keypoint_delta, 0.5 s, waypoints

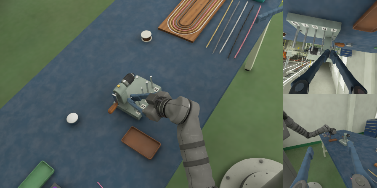R 388 687 677, -81 7 -58, -58 -9 81, 124. L -133 808 499, -72 47 51, -58 0 -81, 2. Camera 918, -10 83 54, 99 12 0

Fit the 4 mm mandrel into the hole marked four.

L500513500503501504498501497
